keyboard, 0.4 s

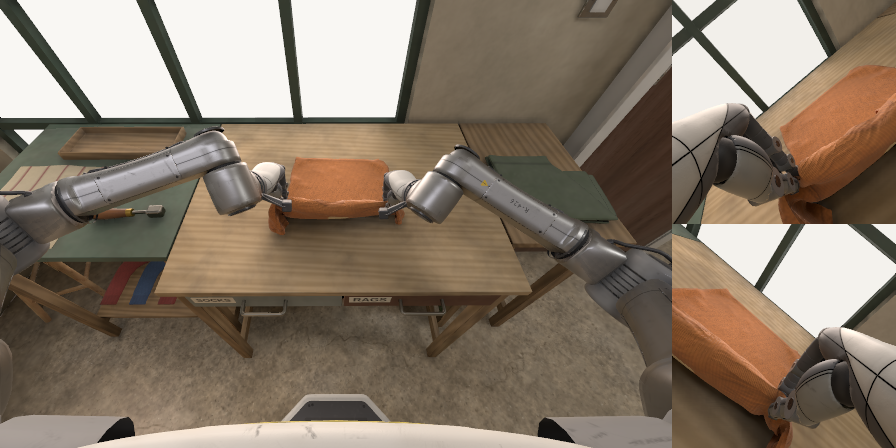R 138 571 501, -4 98 21, -16 -21 96, 0, tips 17 42 136, 20 58 136, 8 56 137, -11 51 132. L -139 536 488, 3 98 21, -14 21 -97, 0, tips 17 -43 135, 26 -55 136, 6 -54 136, -11 -51 131. Base. Head 0 53. Camera 1454, 0 80 60, 100 0 0

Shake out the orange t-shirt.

R> f24 s26 k5 e1 L> f40 s43 k5 j1
